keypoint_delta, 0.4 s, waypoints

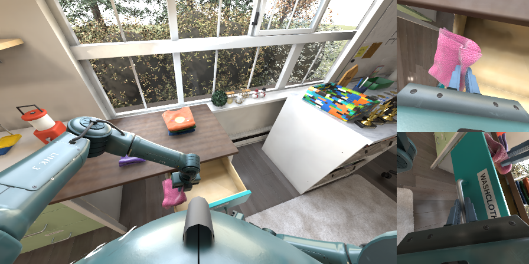R 86 695 169, -78 44 45, -17 -83 53, 12. L -76 603 266, -25 97 2, 93 23 28, 13. Base. Head 0 43. Camera 1378, 0 68 73, 100 0 0

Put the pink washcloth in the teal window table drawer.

R500501496497488506501508494 L533507511483496496494496499 B500500500
